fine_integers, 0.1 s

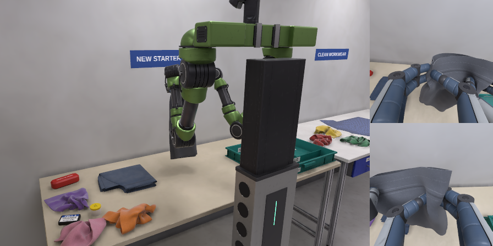R 614 -54 531, 83 9 -56, 8 -100 -5, 1, tips 0 -8 141, 12 9 144, -12 11 144. L 614 51 558, 83 -7 -56, -5 -100 4, 0, tips 0 6 140, 12 -10 144, -12 -10 144. Base. Camera -804 817 815, 82 -50 -28, -52 -85 0
61382,-5357,53147,-27018,-723,-14406,88,0,-832,14139,1152,880,14381,-1151,1052,14433,61370,5133,55832,27179,-433,14505,0,0,617,14032,1151,-956,14422,-1152,-986,14422,0,0,0

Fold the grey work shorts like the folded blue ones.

62565,-5507,52567,-27133,-740,-14244,0,0,1474,12736,1152,-1094,13386,-1152,-1022,13415,62557,4984,55253,27243,-402,14319,0,0,-1446,12804,1152,999,13477,-1151,966,13456,2,4,-1
